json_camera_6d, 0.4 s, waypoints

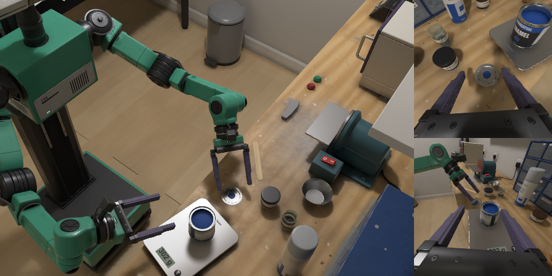R -111 183 1046, 83 -15 54, 47 70 -53, 80. L 79 132 1230, 15 98 13, -97 17 -17, 80. Camera 1091, 4 -62 -79
{"right": {"position": [-0.111, 0.183, 1.046], "rotation": [0.302, -0.697, -0.651, 0.471, 0.702, -0.533], "gripper": 0.080}, "left": {"position": [0.079, 0.132, 1.230], "rotation": [0.185, 0.101, -0.978, -0.972, 0.167, -0.167], "gripper": 0.080}}

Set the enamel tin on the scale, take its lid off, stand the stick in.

{"right": {"position": [-0.110, 0.182, 1.046], "rotation": [0.302, -0.697, -0.650, 0.471, 0.702, -0.534], "gripper": 0.080}, "left": {"position": [0.126, 0.033, 1.262], "rotation": [0.226, 0.190, -0.955, -0.963, 0.191, -0.190], "gripper": 0.079}}
